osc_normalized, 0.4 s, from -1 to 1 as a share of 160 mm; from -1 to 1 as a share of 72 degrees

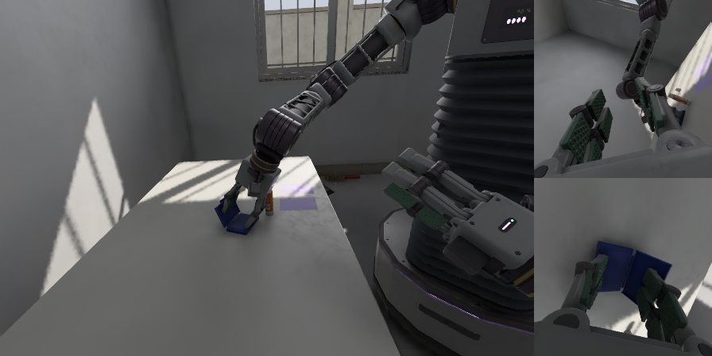R 627 -430 43, 18 -44 -88, 35 -81 47, 55. L 580 -85 208, -19 -93 31, -62 -13 -77, 46. Camera 947 17 358, -63 -67 -39, -72 70 -5

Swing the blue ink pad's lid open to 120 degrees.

[0.009, -0.024, 0.008, 0.000, 0.000, 0.000, -0.17, 0.000, 0.000, 0.000, 0.000, 0.000, 0.000, 0.17]
